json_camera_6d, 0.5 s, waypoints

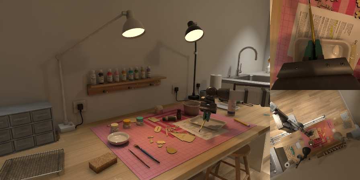R 451 183 1123, -32 90 -30, -82 -10 56, 8. Base. Camera 488, -2 -98 -21
{"arm": {"position": [0.451, 0.183, 1.123], "rotation": [-0.470, -0.427, -0.772, -0.823, -0.105, 0.559], "gripper": 0.008}, "base": [0.000, 0.000, 0.000]}

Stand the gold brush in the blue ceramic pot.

{"arm": {"position": [0.449, 0.057, 1.095], "rotation": [-0.464, -0.444, -0.767, -0.823, -0.105, 0.559], "gripper": 0.000}, "base": [0.000, 0.000, 0.000]}
